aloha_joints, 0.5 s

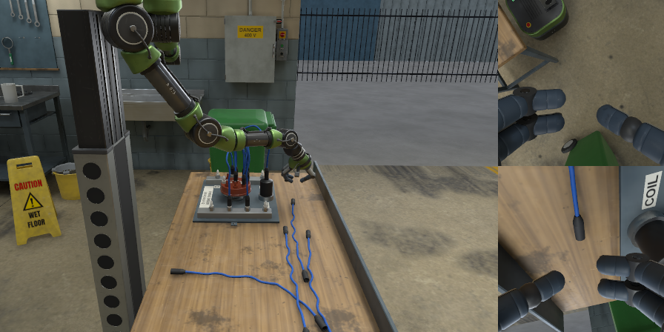R joints -31 28 55 -9 -43 -128, 612 144 126, -3 40 -91, -99 12 9, 26, tips 0 -22 130, 12 21 130, -12 21 131. L joints 100 64 59 146 104 23, -104 851 529, -8 -30 -95, -80 59 -12, 26, tips 0 22 130, 12 -21 131, -12 -21 130. Torso joints 805. Base. Camera 428 -1291 750, -1 93 -36, 100 1 1
[1.740, 1.117, 1.035, 2.553, 1.808, 0.400, 0.20, 0.000, 0.022, 0.130, 0.012, -0.021, 0.131, -0.012, -0.021, 0.130, -0.537, 0.490, 0.965, -0.161, -0.755, -2.242, 0.21, 0.000, -0.022, 0.130, 0.012, 0.021, 0.130, -0.012, 0.021, 0.131, 0.805, 0.000, 0.000, 0.000]

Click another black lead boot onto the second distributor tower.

[1.742, 1.109, 1.035, 2.554, 1.801, 0.403, 0.20, 0.000, 0.022, 0.130, 0.012, -0.021, 0.131, -0.012, -0.021, 0.130, -0.538, 0.495, 0.940, -0.165, -0.736, -2.236, 0.20, 0.000, -0.022, 0.129, 0.012, 0.021, 0.130, -0.012, 0.021, 0.131, 0.753, 0.000, 0.000, 0.000]
